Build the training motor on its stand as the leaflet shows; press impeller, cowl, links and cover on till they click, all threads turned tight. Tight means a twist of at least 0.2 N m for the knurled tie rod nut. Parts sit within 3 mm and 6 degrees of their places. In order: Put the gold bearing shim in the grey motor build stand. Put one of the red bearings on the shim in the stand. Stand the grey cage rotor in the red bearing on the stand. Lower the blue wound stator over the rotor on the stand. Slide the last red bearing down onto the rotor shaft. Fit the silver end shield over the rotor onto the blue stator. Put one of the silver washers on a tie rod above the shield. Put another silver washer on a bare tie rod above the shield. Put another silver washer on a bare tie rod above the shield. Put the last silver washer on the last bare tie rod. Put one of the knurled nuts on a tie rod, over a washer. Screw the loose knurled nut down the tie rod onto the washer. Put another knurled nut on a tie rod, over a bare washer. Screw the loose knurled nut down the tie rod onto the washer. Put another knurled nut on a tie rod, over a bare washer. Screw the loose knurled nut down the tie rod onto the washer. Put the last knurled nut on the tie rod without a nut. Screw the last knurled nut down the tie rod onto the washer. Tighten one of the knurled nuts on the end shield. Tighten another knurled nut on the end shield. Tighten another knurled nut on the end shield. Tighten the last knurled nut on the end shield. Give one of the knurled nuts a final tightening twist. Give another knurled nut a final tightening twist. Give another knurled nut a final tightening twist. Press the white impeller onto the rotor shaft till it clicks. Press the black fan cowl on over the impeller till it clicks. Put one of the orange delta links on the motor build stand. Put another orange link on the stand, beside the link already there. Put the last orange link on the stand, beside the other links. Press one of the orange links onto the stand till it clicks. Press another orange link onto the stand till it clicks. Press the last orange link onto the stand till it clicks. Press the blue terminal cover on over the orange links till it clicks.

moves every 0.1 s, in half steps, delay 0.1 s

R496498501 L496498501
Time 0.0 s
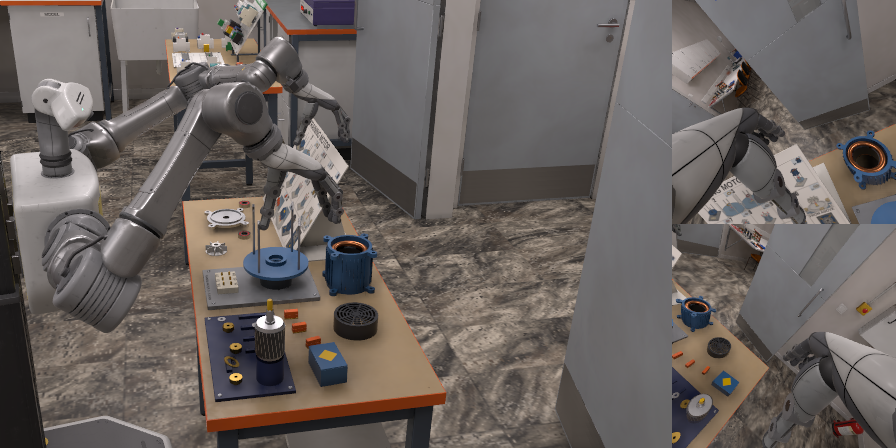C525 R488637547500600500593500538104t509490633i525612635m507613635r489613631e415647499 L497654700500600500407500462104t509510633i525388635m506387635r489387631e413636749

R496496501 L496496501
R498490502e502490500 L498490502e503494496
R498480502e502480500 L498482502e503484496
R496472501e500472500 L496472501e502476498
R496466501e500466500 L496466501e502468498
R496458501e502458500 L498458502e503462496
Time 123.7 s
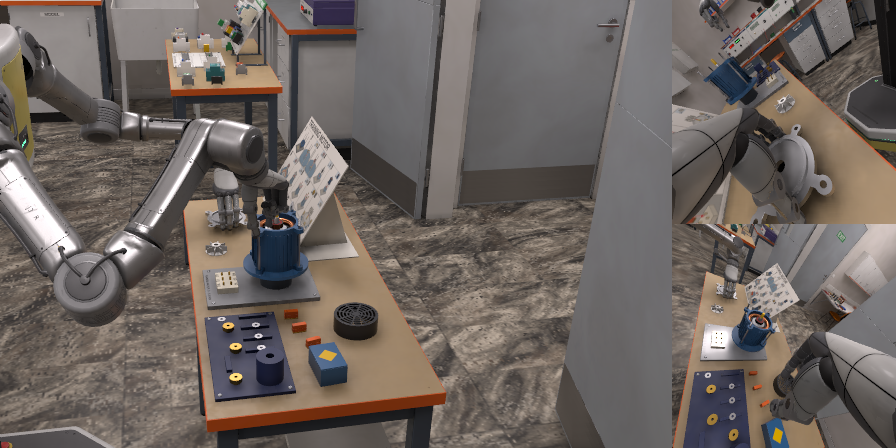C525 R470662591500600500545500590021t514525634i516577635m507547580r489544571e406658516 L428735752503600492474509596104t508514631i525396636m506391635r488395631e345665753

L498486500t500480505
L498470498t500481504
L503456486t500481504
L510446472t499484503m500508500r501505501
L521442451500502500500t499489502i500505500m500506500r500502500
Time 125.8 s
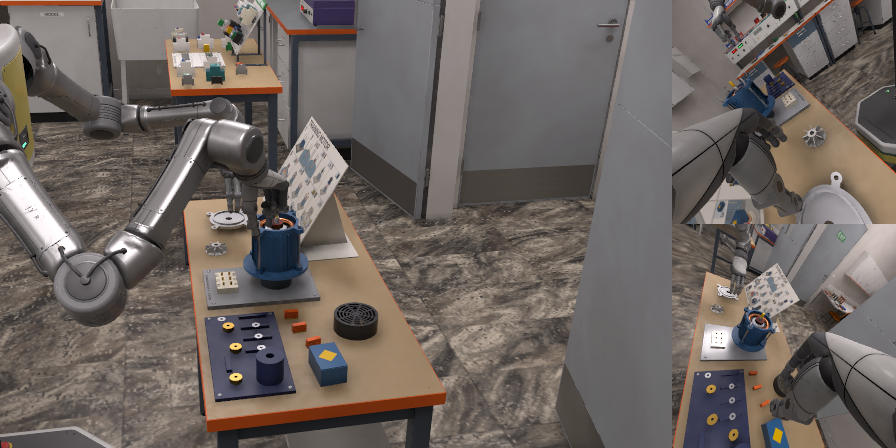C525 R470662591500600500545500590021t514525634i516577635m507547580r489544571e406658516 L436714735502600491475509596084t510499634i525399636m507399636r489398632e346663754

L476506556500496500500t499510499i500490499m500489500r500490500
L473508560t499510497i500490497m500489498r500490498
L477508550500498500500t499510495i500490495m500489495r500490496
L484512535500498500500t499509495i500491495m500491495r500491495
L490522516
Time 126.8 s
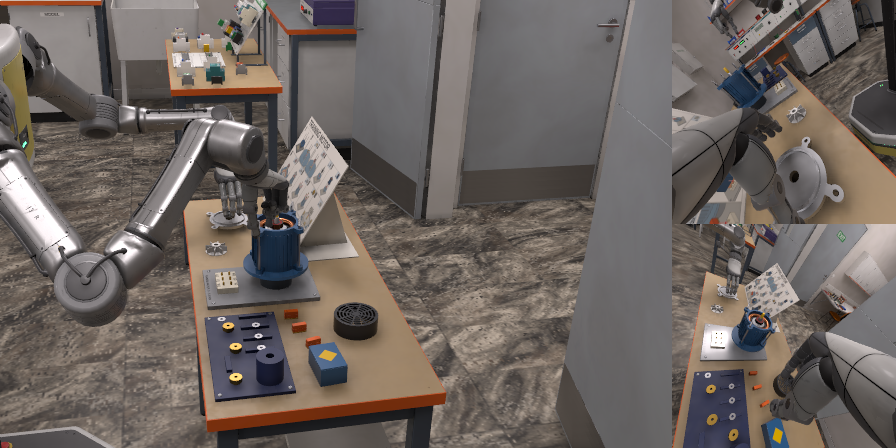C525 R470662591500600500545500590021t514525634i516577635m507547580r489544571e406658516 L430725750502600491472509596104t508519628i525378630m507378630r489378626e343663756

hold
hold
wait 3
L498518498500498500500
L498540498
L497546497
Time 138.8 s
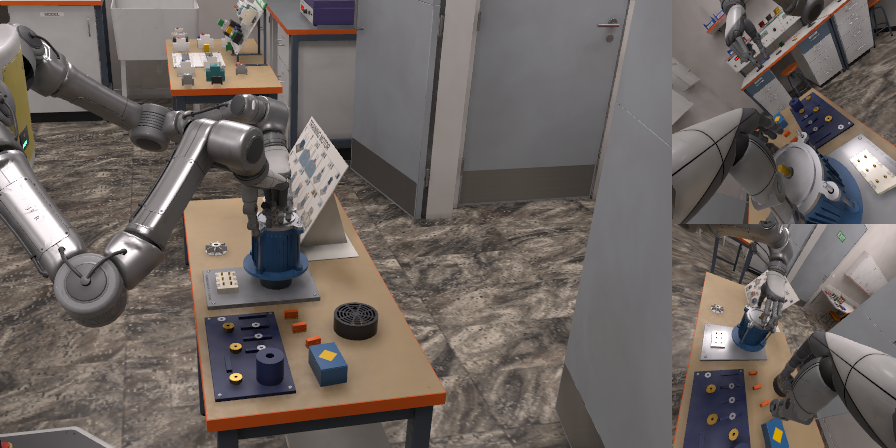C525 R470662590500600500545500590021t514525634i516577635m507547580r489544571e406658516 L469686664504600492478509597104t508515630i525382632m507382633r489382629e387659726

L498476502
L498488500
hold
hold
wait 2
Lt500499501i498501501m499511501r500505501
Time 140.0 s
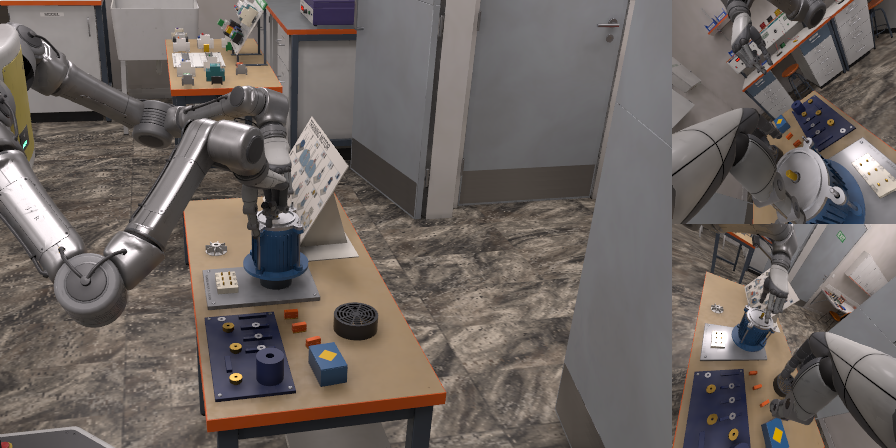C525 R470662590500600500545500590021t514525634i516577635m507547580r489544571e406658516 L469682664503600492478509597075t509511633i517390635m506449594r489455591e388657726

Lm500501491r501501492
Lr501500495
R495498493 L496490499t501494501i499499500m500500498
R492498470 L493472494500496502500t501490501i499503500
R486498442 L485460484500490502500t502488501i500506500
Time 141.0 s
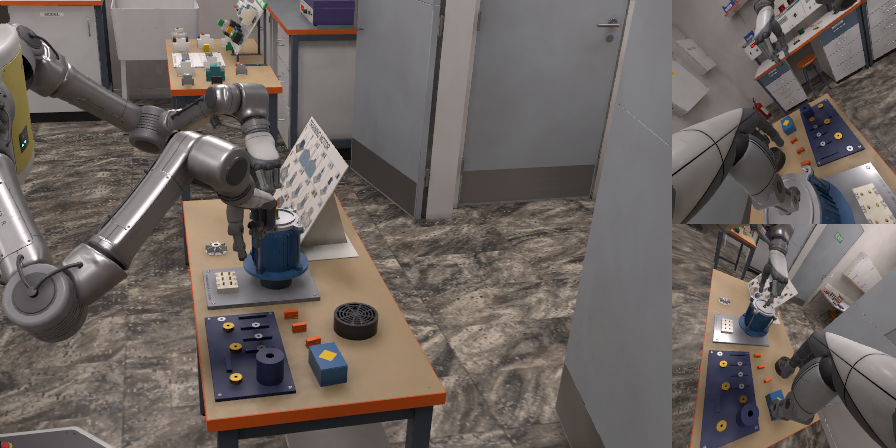C525 R465662565500600501545499589021t514525634i516577635m507547580r489544571e394655502 L462675652502600493457507590041t513488630i516409633m507453580r490457572e386660725

R491498455 L459500436499466504500t502491494i500509493
R494498480 L456498437499466504500t502491497i501509496
L458498438501468504500i501509498
L458504438499468506500i501509499
L458516438499468506500t501498500
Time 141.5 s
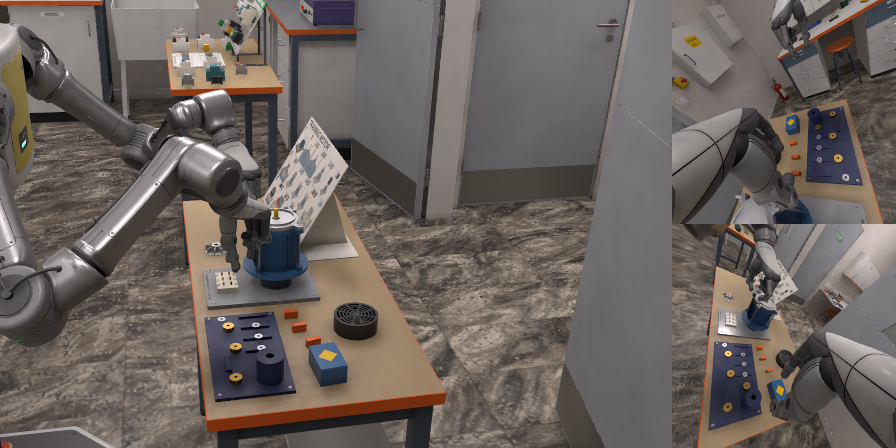C525 R464662557500600500544500590021t514525634i516577635m507547580r489544571e388654497 L451675635500600494431504572020t515475622i517424624m507453580r490457572e384669714

L462538441499468504500t501497500i501505500e485528458
L466562450500474502500t500497500e477528475
L478582471500484502500t501495500e465534484
L486596487500492502500t500499500e457536491
L495600497t500496499i500504499m500500499r500500499
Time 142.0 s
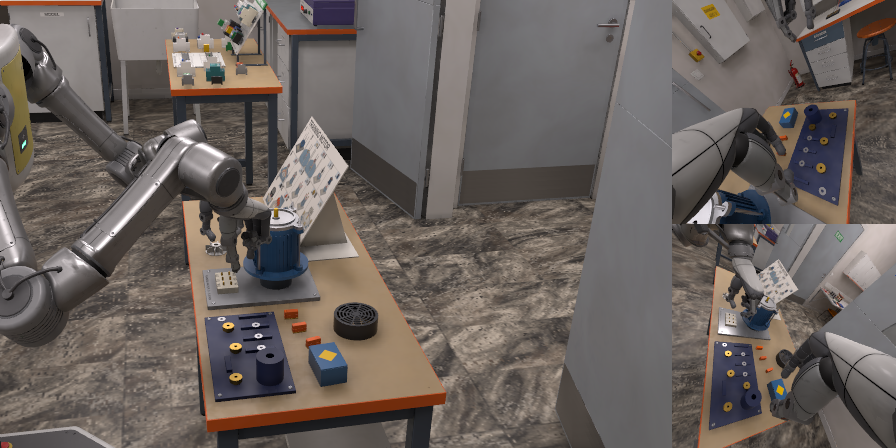C525 R464662557500600500545500590021t514525634i516577635m507547580r489544571e388654497 L444691622498600493416502555013t516470622i518431624m507453580r490457572e378678704

L498600502i500501500m500500501r499500500
L497600503t500497499i500502499m499500500
L495598503t500499500i500499500m500500501
L497592503
L498580502r501500500
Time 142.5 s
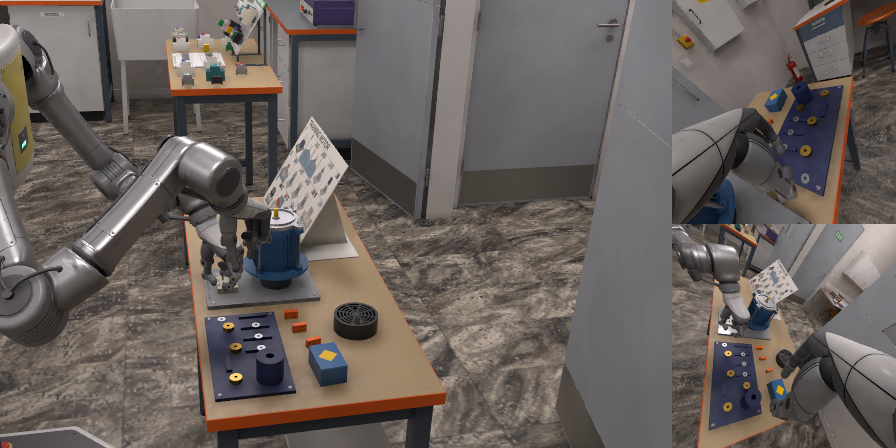C525 R464662557500600500545500590021t514525634i516577635m507547580r489544571e388654497 L443718621497600493416501554009t517467622i518432623m507453580r489457571e366686703

L500560502
L498540502
L498518502
hold
hold
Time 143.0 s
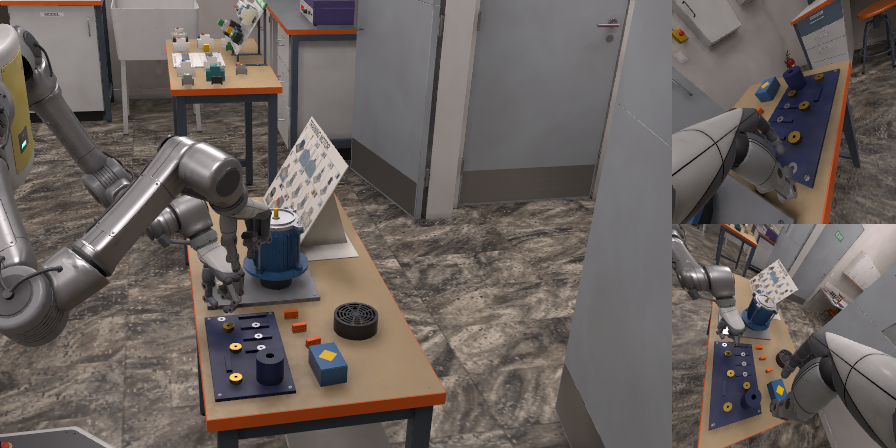C525 R464662557500600500545500590021t514525634i516577635m507547580r489544571e388654497 L443730621497600493416502554009t517467622i518432623m507453580r490456571e362688701

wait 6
R497498503
R497498505
hold
hold
hold
L498512502
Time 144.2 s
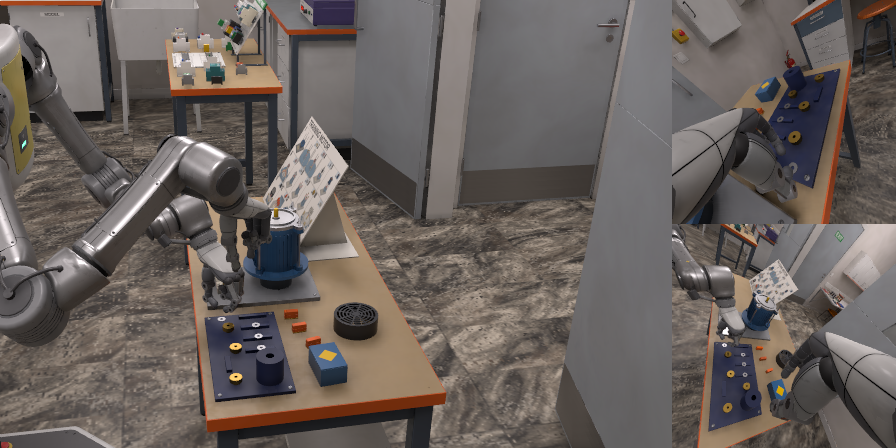C525 R464662557500600500545500590021t514525634i516577635m507547580r489544571e388654497 L443730622498600493416502554009t517467622i518432623m507453580r490456571e362689702

L500524502
L498524502
L498518502
L498514502500498498500
L498512500
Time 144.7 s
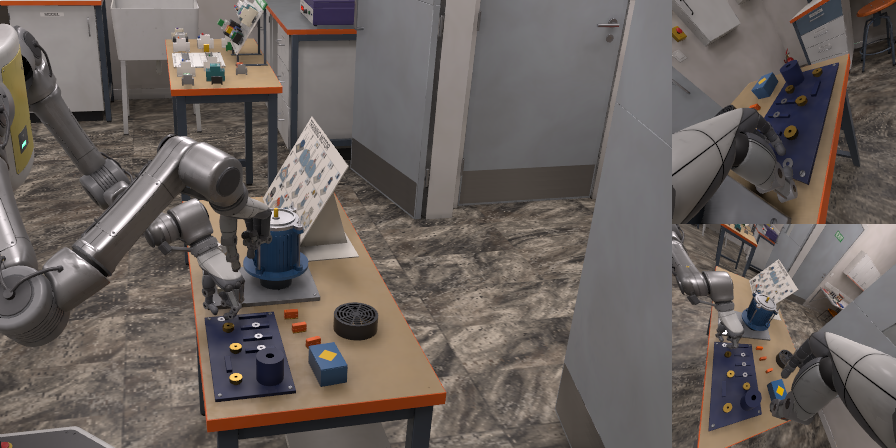C525 R464662557500600500545500590021t514525634i516577635m507547580r489544571e388654497 L443735622497600493416502554009t517467622i518432623m507453580r490456571e361689701

L498508502
hold
hold
Lt500497500i500503500m500500499r500500499
Lt500494499i500506498m500500496r500500497
Lt500495499
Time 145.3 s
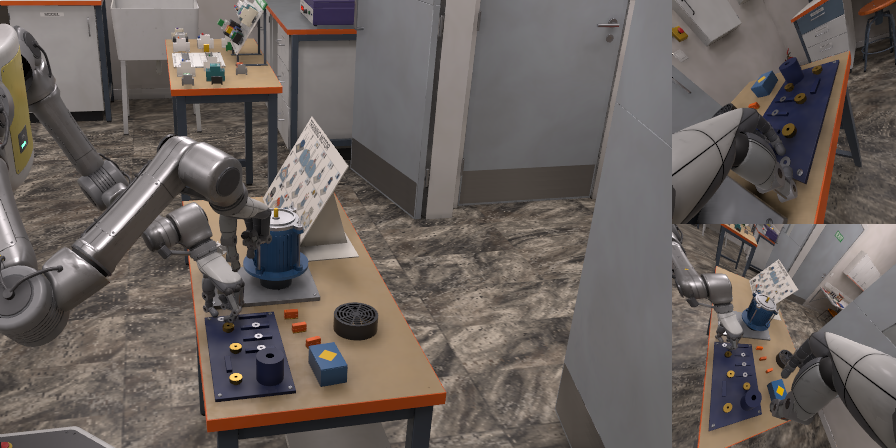C525 R464662557500600500545500590021t514525634i516577635m507547580r489544571e388654497 L443737621498600493416502554008t517467621i518432623m507453580r490457571e360690700

Lt500496499i501504499m500500496r500500497
Lt500498500i500502500m500500497r500500497
Lt500498500m500500497r500500497
Lm500500497r500500497
L500496502t500497500m500500497r500500497
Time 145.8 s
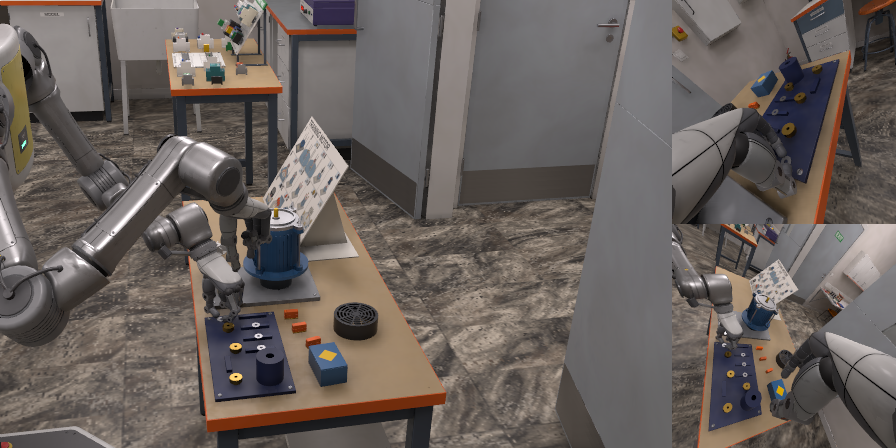C525 R464662557500600500545500590021t514525634i516577635m507547580r489544571e388654497 L443737622498600493416502554003t517463621i519436622m507453574r490456566e360690700

L500488502t500497500m500500497r500499497
L500474502t500498500m500499498
L497460503t500499500i500502500m500499500r499499500
L501442506m500500502r499499501
L507426516500502500500r500500502e534478524
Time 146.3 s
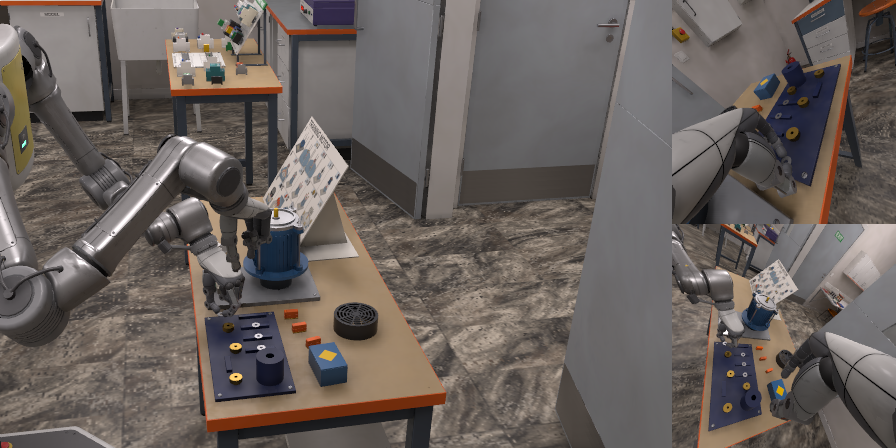C525 R464663557500600500545500590021t514525634i516577635m507547580r489544571e388654497 L444732622498600493416502554003t517463622i519436623m507452570r489455563e361689701

L513412525t500498499m500500502
L519404533500504502500
L521400535i500502499r500500501
L521398537500502500500t500497500i500503499
L522398540500504500500
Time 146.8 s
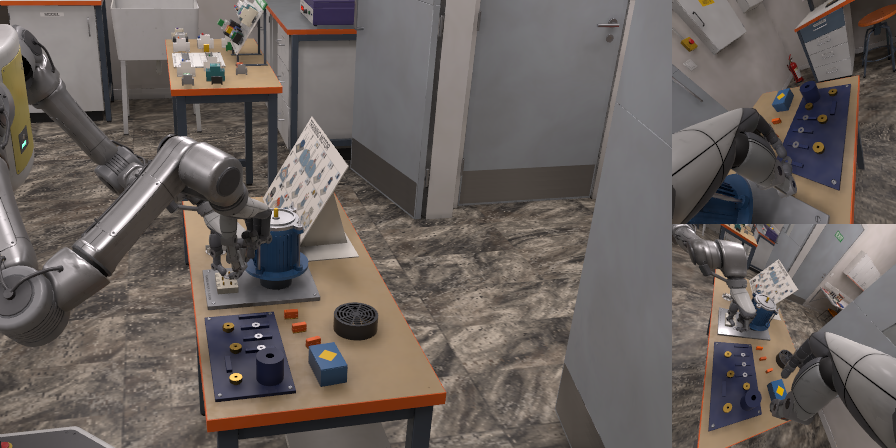C525 R464663557500600500545500590021t514525634i516577635m507547580r489544571e388654497 L448709628498600493417502555002t518463622i519436623m507452573r489455565e370682709

L524402542t500496499i501504498m500500499r500500499
L530410550t500495498i501505498m500500498r500499498
L538422561500504500500t500497499i500504499
L546442573i500503499m499500500
L550460582500504500500m500500502r500501501
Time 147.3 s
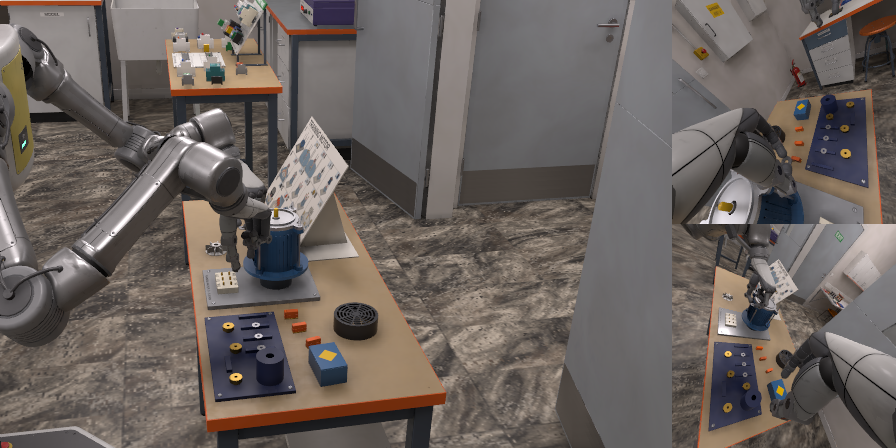C525 R464663557500600500545500590021t514525634i516577635m507547580r489544571e388654497 L456685641498600493418503558002t518463622i519436623m507452571r489454563e381670718

L554476589
L556490592500502500500t500497499
L554498591500502500500t500496499i501504498
L554500589500502500500t500496499i501505498m500500499
L548500580500502500500t500495499r500499499
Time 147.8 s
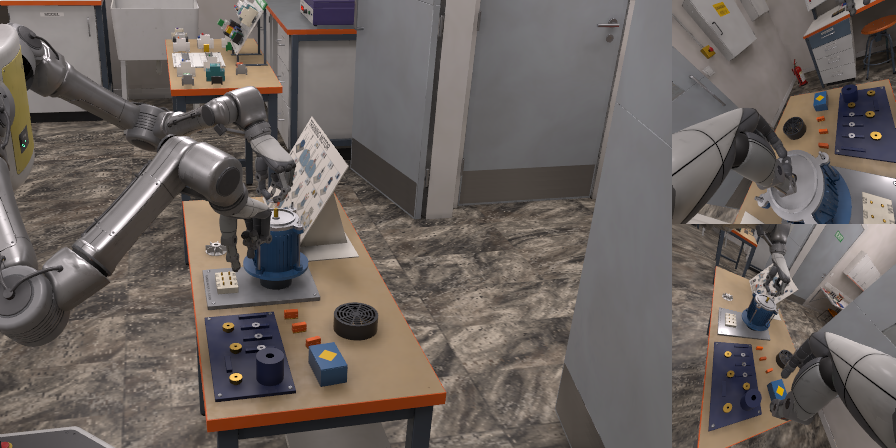C525 R464662557500600500545500590021t514525634i516577635m507547580r489544571e388654497 L471680664497600493420502560002t517463622i519436624m507452573r489455564e384660729

L537506565t500495498m500500498r500499498
L527518547500502498500i501505498
L513532525m500499498
L502532511
L497516503t500496499
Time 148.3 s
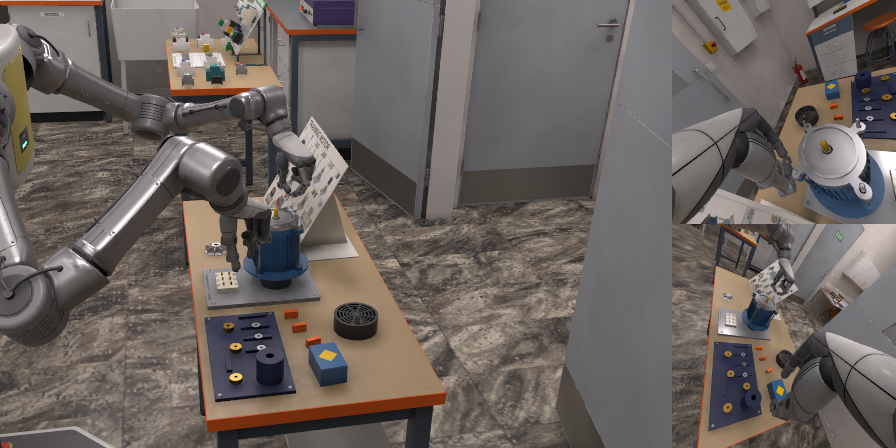C525 R464662557500600500545500590021t514525634i516577635m507547580r489544571e388654497 L481684679497600493421502562002t517463622i519437624m507452570r489454562e385655733

Lt500497499i500504498m500501501r500500501
Lm500501502
Lm500501503r500501502
hold
hold
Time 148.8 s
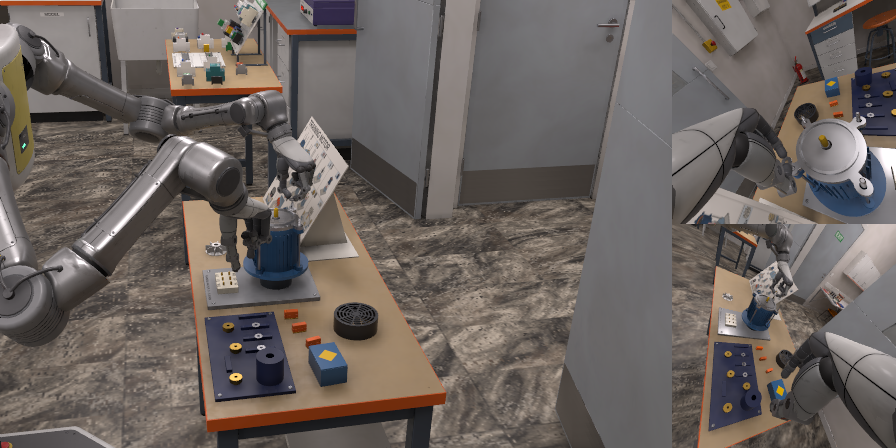C525 R464662557500600500545500590021t514525634i516577635m507547580r489544571e388654497 L481686679497600493421502562002t517463623i519437623m507453572r489455564e385656732

hold
L498500502
L498506502500500502500
L500508502
L500508502
L497510503
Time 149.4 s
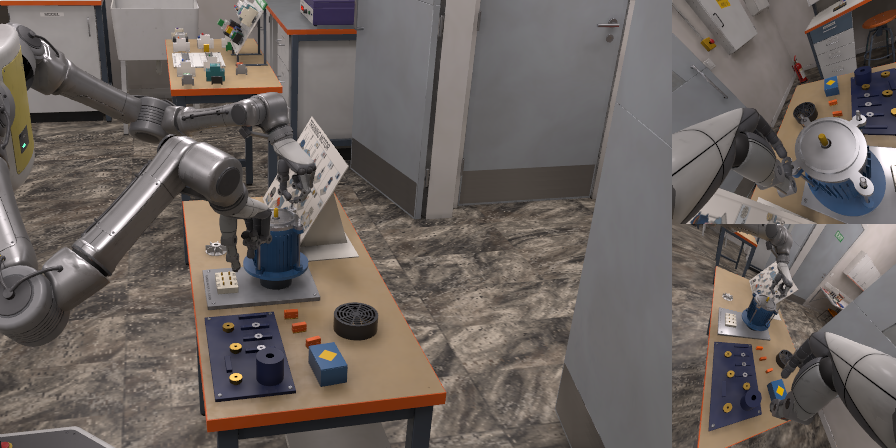C525 R464662557500600500545500590021t514525634i516577635m507547580r489544571e388654497 L481687679496600493421501562002t517463623i519437623m507453573r489455565e385656732

L495510503
L498508502
L498510502
L496510501
L496510501
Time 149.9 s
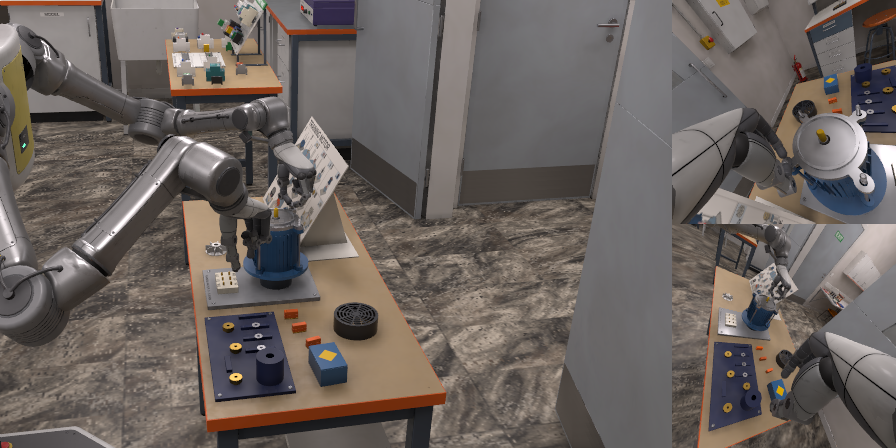C525 R464662557500600500545500590021t514525634i516577635m507547580r489544571e388654497 L481691679496600493421501562002t517463622i519437623m507453573r489455565e384657732

L498506502
L498502502
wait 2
Rt500499500i500501500
Rt498492502i499510502
Rt496480502i499523502
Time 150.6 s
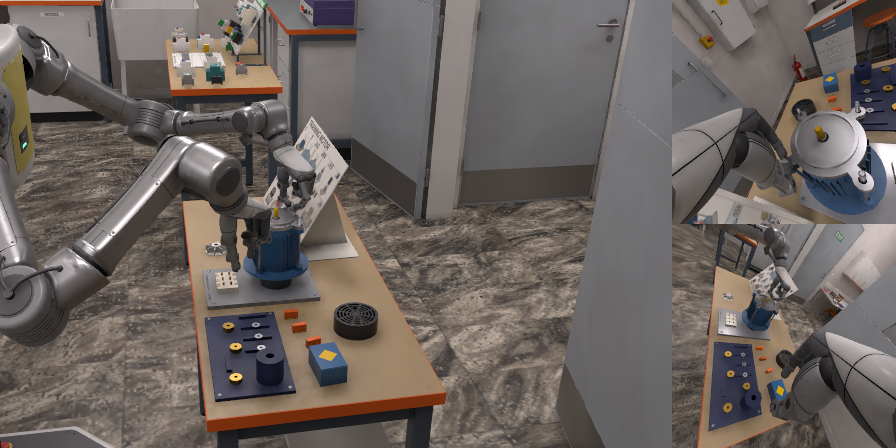C525 R464662557500600500545500590023t514524634i516578636m507547580r489544571e388654497 L481692679496600493421501562002t517463622i519437623m507453573r489455565e384658731

Rt495472499i500529499
Rt496475497i501523497
hold
hold
hold
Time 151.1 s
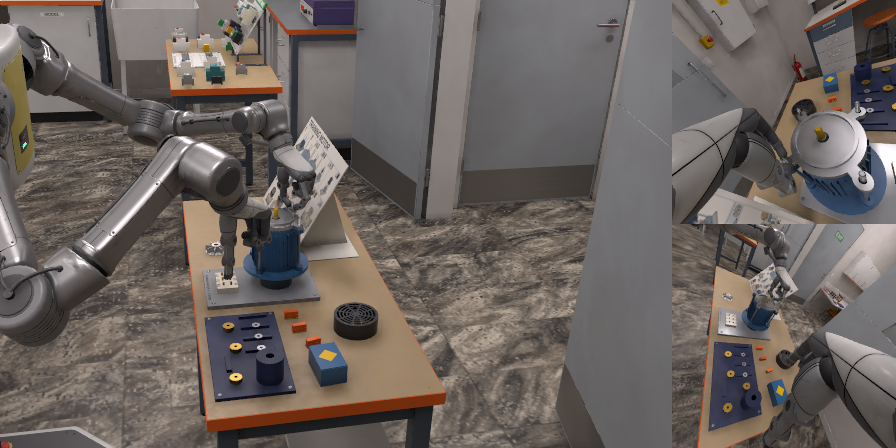C525 R464662557500600500545500590072t509491633i516611635m507547580r489544571e388654497 L481692679496600493421501562002t517463622i519437623m507453573r489455565e384658731

hold
Lt500498500i500501500
Lt500499500i500501500
Lt500501500i500499500
Lt500502500
Lt500502500i500498500
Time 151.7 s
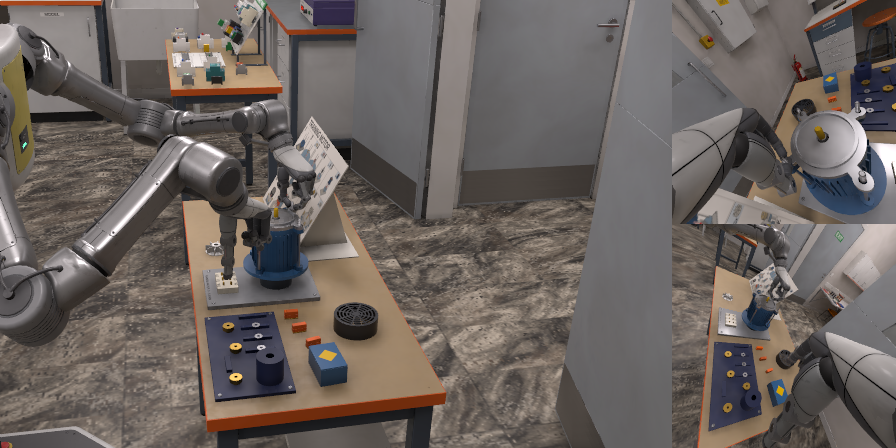C525 R464662557500600500545500590073t509490633i516611635m507547580r489544571e388654497 L481692679496600493421501562002t517463623i519437623m507453573r489455565e384658731

Lt499503500i499496500m500500502r500501502
Lm500501504r500501504
Lm499500505r500501505
Lm500501503r500500504
Lm500500502
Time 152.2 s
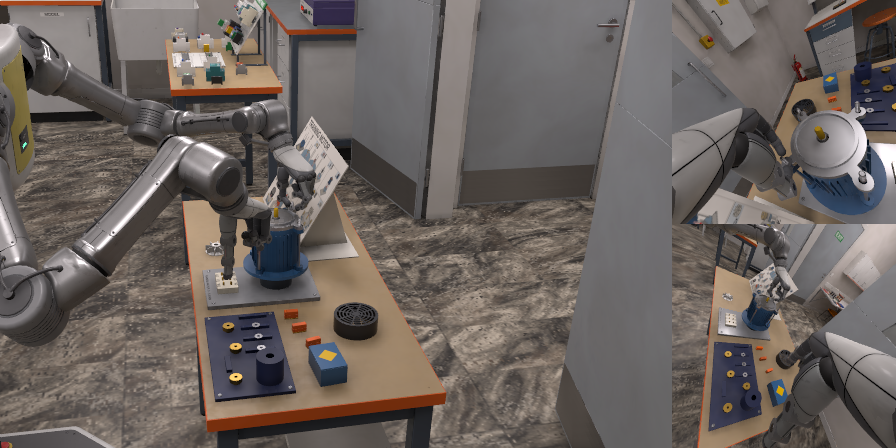C525 R464662557500600500545500590073t509490633i516611635m507547580r489544571e388654497 L481692679496600493421501562007t517466623i518432624m507453577r489457569e384658731

R498508508t501505501i500496501 L498486502m500499502
R497524522t501509501i500493501 L498464502m500499502r500500501
R496544538502498500500t502511500i500491500 L492446507
R497562551t502510500i500495499 L483440515
R498572559502498502500t502509498i500496498 L470446526
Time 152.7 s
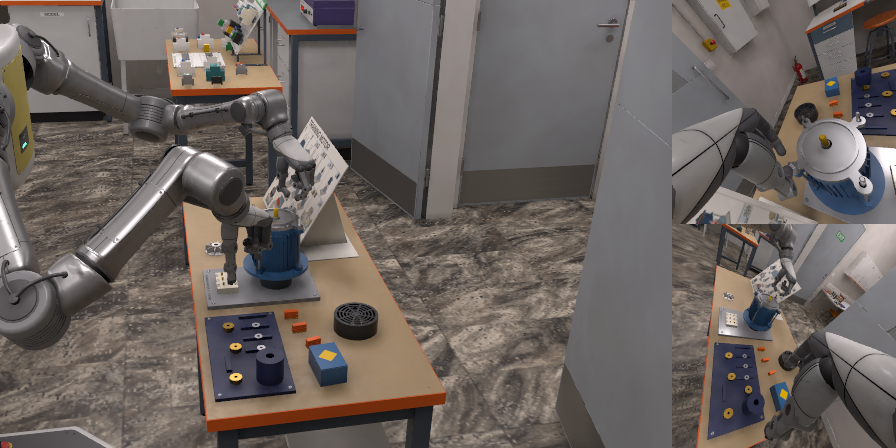C525 R464670563500600501544499590057t510501634i516600637m507547580r489544571e388657499 L480684680496600493421501561008t517466623i518432624m507453580r489456571e385656733

R497576563502498502500t502509496i500495499e502548546 L456458542502500498500
R497576563502498500500t503510492i500492496e500548549 L443468553
R497576563502498500500t503510490i500491493e498546547 L432470561502502498500
R497578561t502510493i500491490e498542547 L426468566504502499500
R497578561502498500500t502509496i500491492e498540549 L426470568
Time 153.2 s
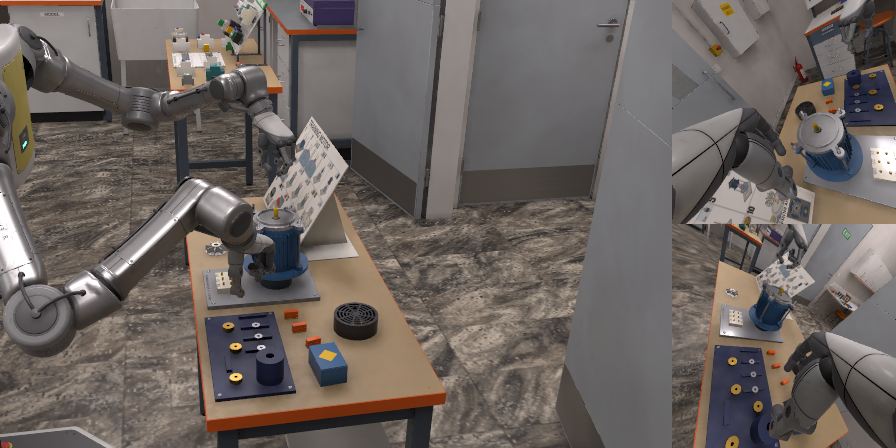C525 R464691579497600502542499591034t514517624i517588630m507547580r489544571e387669510 L467674693499600495421502562008t517466623i518432624m507453580r489456571e375653745

R497578561502496500500t501507499i500491496e497536551 L428470568502502500500
R497578561i501490499e499536551 L426470568504502501500
R497576561502498500500i501490500 L428470566504502501500
R498572557502498500500t501502500i501494500 L431472563502502500500
R499562559t501503500i501495500 L442476553502502500500
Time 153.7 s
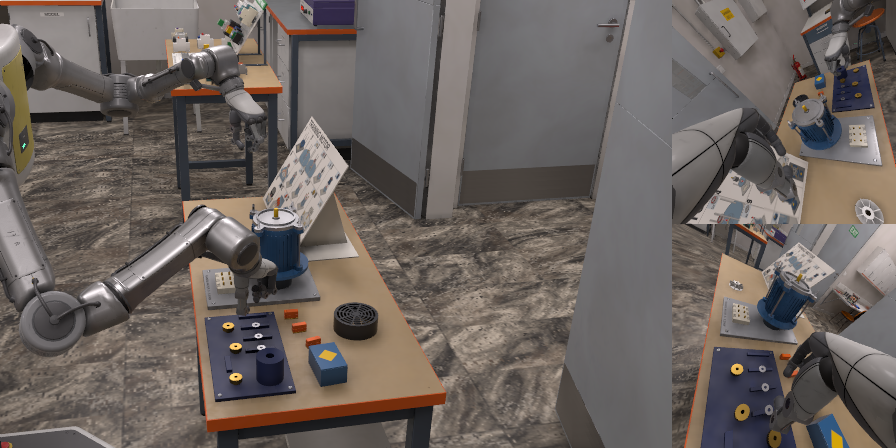C525 R464713596495600504540499592018t516525622i518572624m507547580r489544571e386679523 L448666711500600499422501563008t517466623i518432624m507453580r489456571e357649760

R499546563502498500500t500504500 L455482539502502500500
R499530561t501505500 L470488524
R498522555t500502500
R499524543t500504499i500495498m500500499r500500499
R499532522t500502500i499500500m499500500r500499500 L498498498
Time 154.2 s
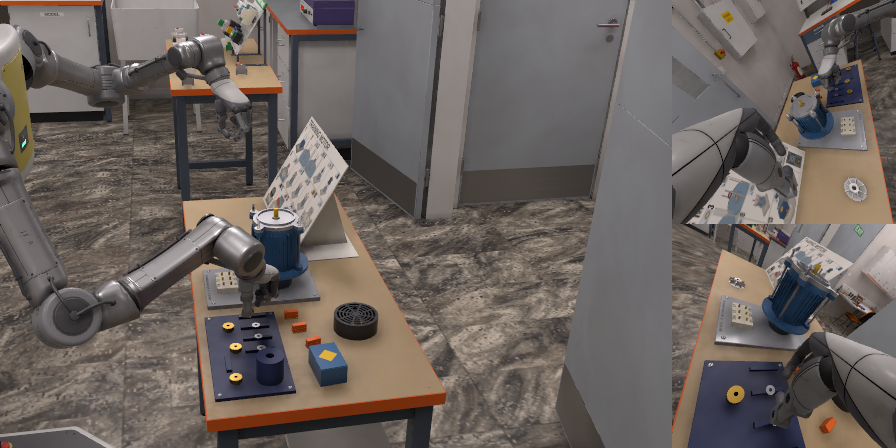C525 R464724612494600504539498592011t516531622i518569624m507547580r489544571e388684535 L440662719500600499423501564008t517466623i518432624m507453580r489456571e346645766

R496528507
R496512499m500500501
Ri500501500
hold
hold
hold
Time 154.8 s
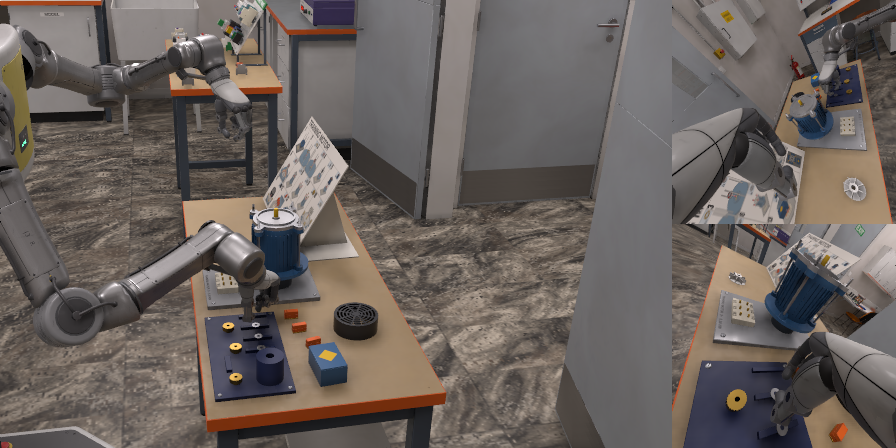C525 R464728614495600504539498592009t517533622i518569624m507547580r489543571e387685538 L440662719500600499423500564008t517466623i518432624m507453580r489456571e346644767

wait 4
R499500496 L499498496
hold
hold
hold
R498512498502498500500
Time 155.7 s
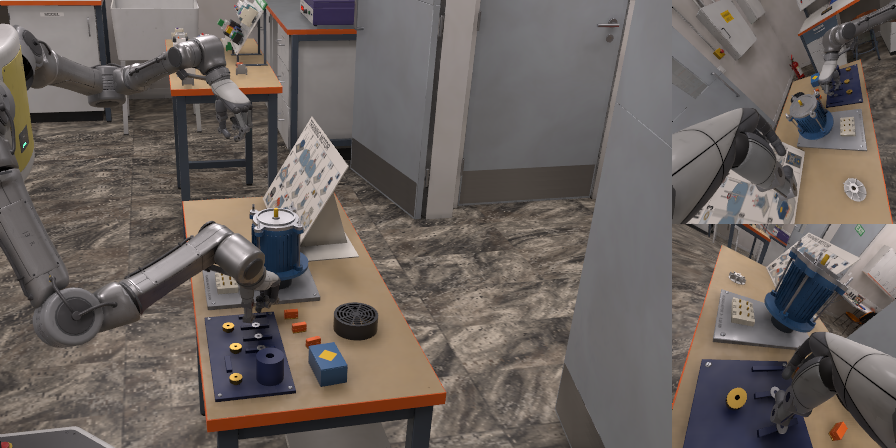C525 R464728613495600504539498592009t517533622i518569624m507547580r489543571e387685538 L440662718500600499423500564008t517466623i518432624m507453580r489456571e347645766

R501526496
R501530496
R498524498
R496514499
R498504500500500500500
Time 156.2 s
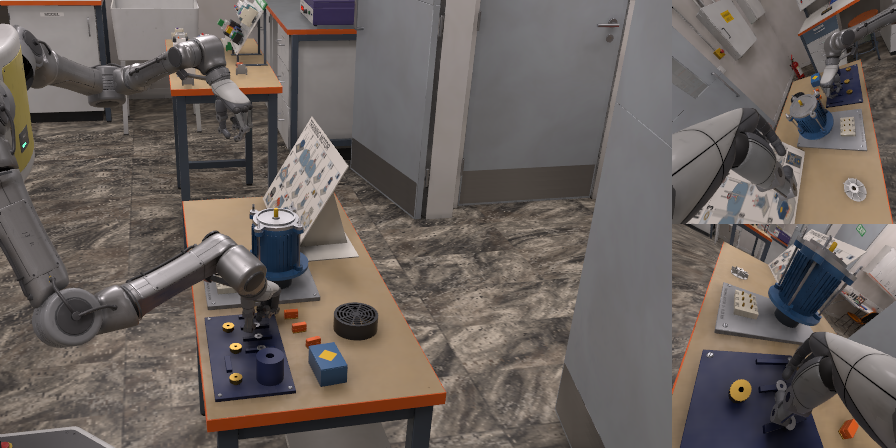C525 R464735613494600505538498592009t517533622i518569624m507547580r489543571e387686538 L440662718500600499423500564008t517466623i518432624m507453580r489456571e347645766

hold
Rt500502500i500498500
Rt501505500i501495500
hold
Rt501505500i501495500
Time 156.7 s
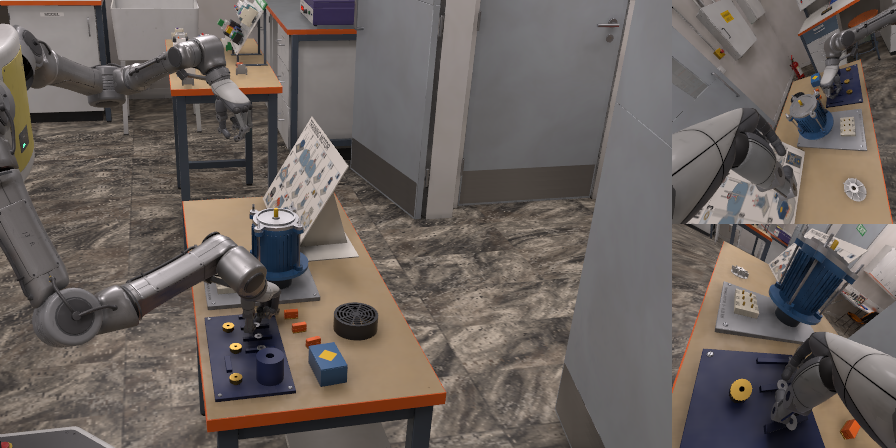C525 R464735613494600505538498592005t517536622i519566624m507547580r489543571e387686539 L440662718500600499423500564008t517466623i518432624m507453580r489456571e347645766

Rt501505500i500495500
R498498498t500501500i500498499
Rt500504498i500496497m500500498r500501498
Rt500504498m500500496r500500497
Rt501505498i501495498r500500497
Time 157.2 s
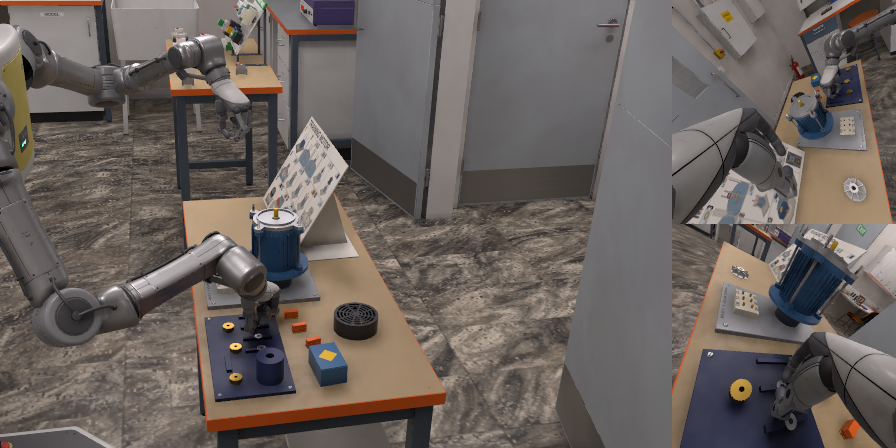C525 R464735613494600505538498592001t518538622i519564624m507547579r489543570e387686538 L440662718500600499423500564008t517466623i518432624m507453580r489456571e347645766

Rm500500497r500500497
Rm500500497r500500497
hold
Rt500505499m500500497r500501497
R498498500 L496498501
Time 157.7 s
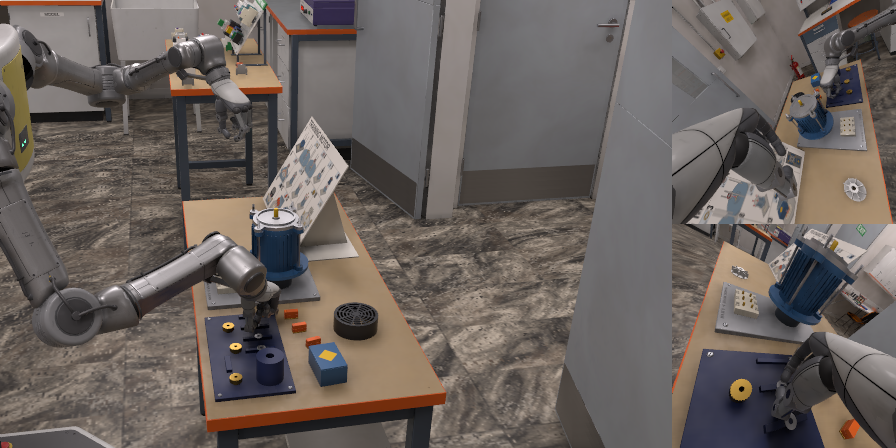C525 R464735613494600505538498592001t518538622i519564624m507547574r489543566e387686538 L440662718500600499423500564008t517466623i518432624m507453580r489456571e347645766

R498490500t500505499m500500497r500501498 L484498519
R498480500t500505498m500501497r500501498e503500505 L471498541
R498466500 L456500560
R497452505 L448498569
R495434522500498500500 L454498560502500500500
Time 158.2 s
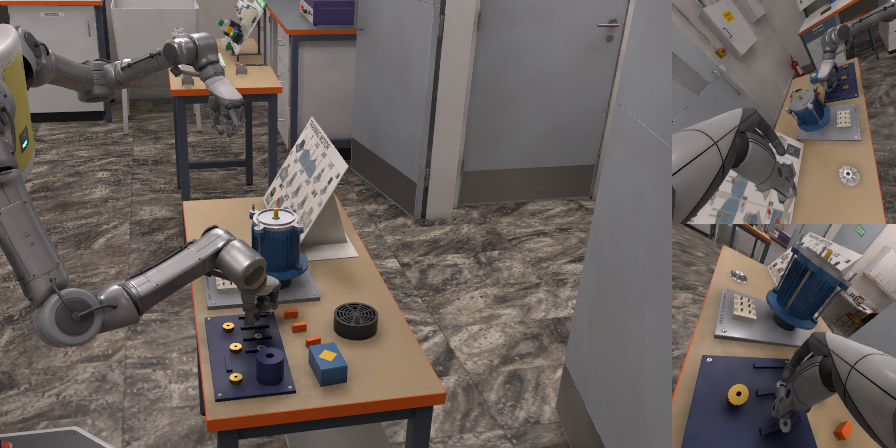C525 R464730613494600505538498592002t518538622i519564624m507548570r489545562e387686538 L433663728500600499423500564008t517466623i518432624m507453580r489456571e338642770

R494420536 L468498544
R494410546500498500500 L485498523
R495406550500496500500
R495404552
R493404552e548478541
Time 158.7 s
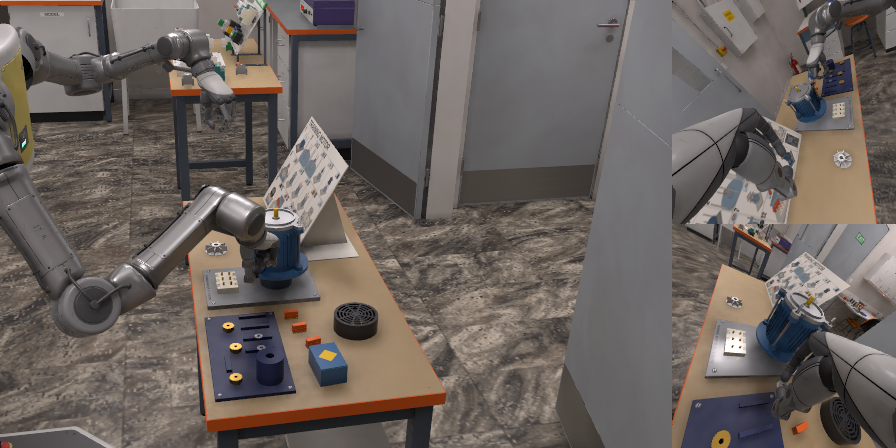C525 R463707624495600505536498593002t518538622i519564624m507548570r489545562e395682542 L428663737500600500423500564008t517466623i518432624m507453580r489456571e329639773

R491402551500498500500e550476545
R491404553500496500500e553472548
R491412559
R493422572500496502500
R490442586
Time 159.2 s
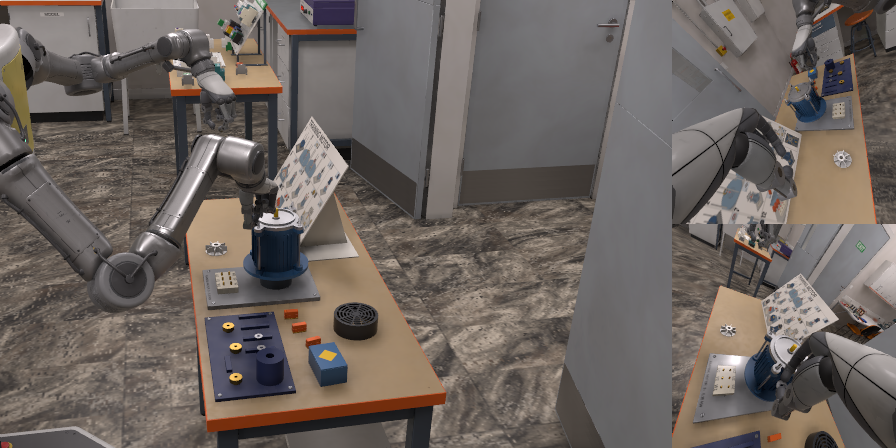C525 R461683640494600504534498594002t518538622i519564624m507548570r489545562e408676553 L428663737500600500423500564008t517466623i518432624m507453580r489456571e329639773

R488464596502496500500
R487488599
R487506597500496498500 L497498497500500498500
R488518583e514482550
R490526563e510484529
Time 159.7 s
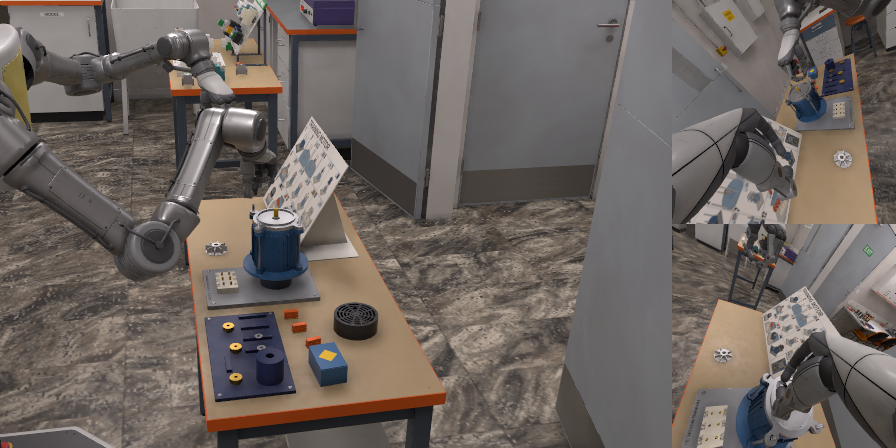C525 R458678667494600503530499595002t518538622i519564624m507548570r489545562e415670573 L428663737500600500423500564008t517466623i518432624m507453580r489456571e329639773

R494536536e499498514
R497540514e497504497
R498526502e500502492
R498508498
hold
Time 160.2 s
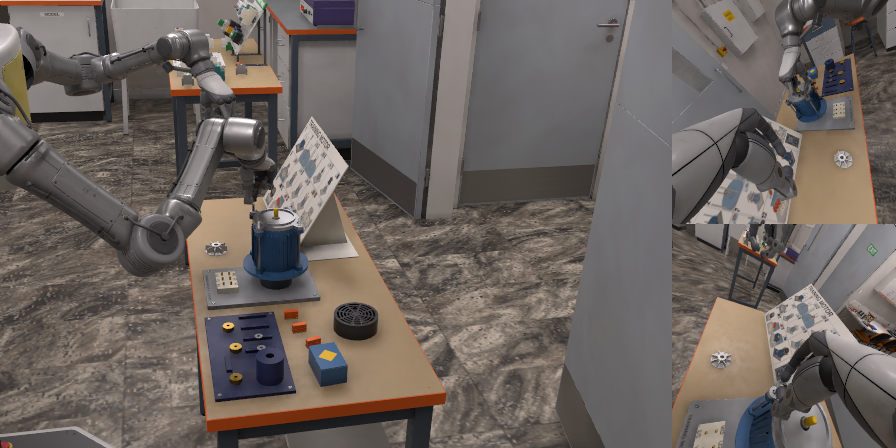C525 R457686674494600503531499595002t518538622i519564624m507548570r489545562e417668576 L428663737500600500423500564008t517466623i518432624m507453580r489456571e329639773

hold
hold
hold
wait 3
R499498496502500502500
R499500496501500504500
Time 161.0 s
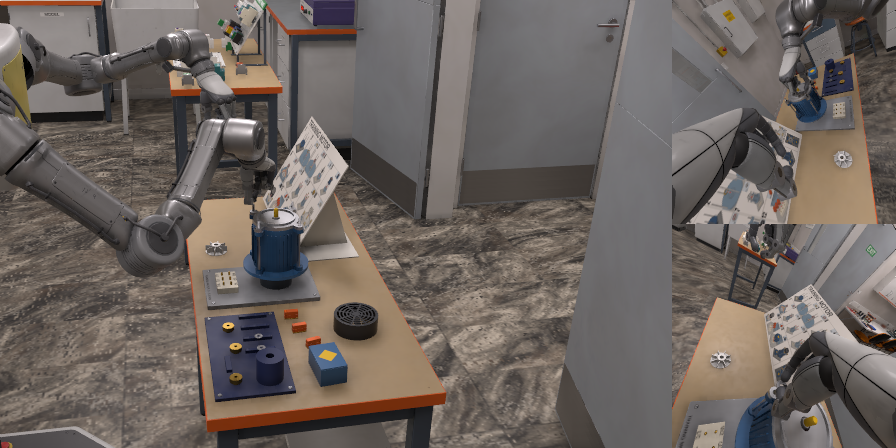C525 R457686674494600504531498595002t518538622i519564624m507548570r489545562e416668576 L428663737500600500423500564008t517466623i518432624m507453580r489456571e329639773

R499500496501500504500
R498498498503500505500
R498498498503500505500
R498500498501500504500
R499500496501500504500
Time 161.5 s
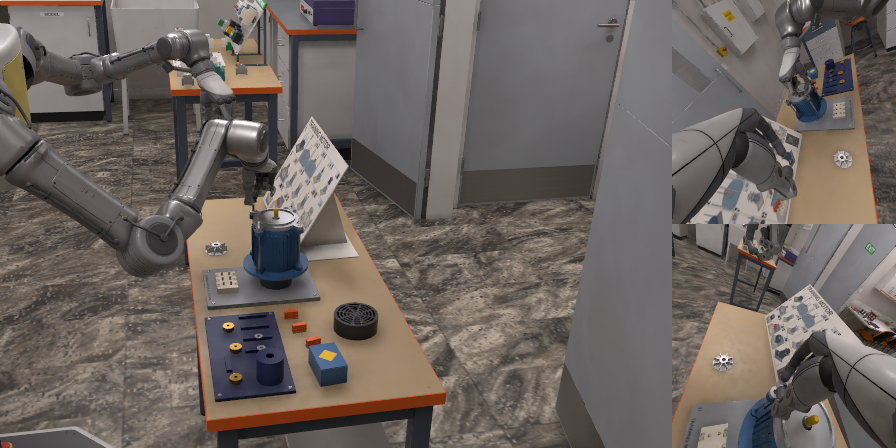C525 R457686674490599506531498595002t518538622i519564624m507548570r489545562e416668575 L428663737500600500423500564008t517466623i518432624m507453580r489456571e329639773

R501500496501500504500
R501502496501500504500
R498504498t500505498r500501500
R498506498t500505498
R498508498t500505498
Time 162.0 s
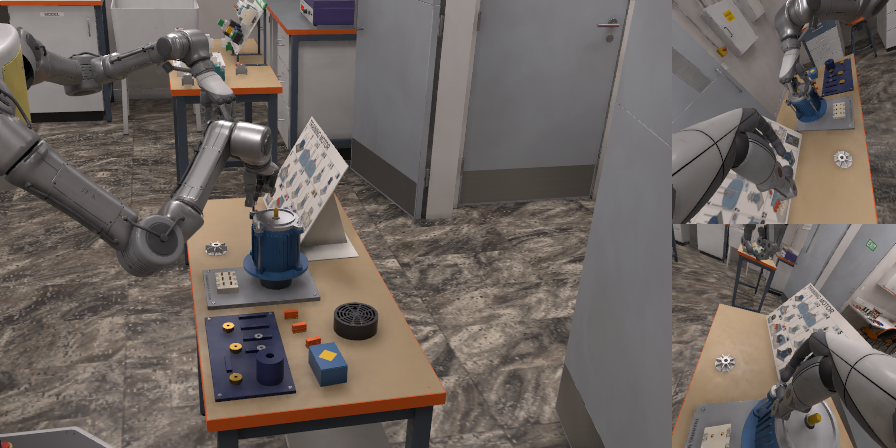C525 R458687674486599506531498595002t518538622i519564624m507548570r489546562e416668575 L428663737500600500423500564008t517466623i518432624m507453580r489456571e329639773

R497510497t500505498
R497510497t500505498
R498510498t500505499
R498510498t500505499
R498510498t500505498
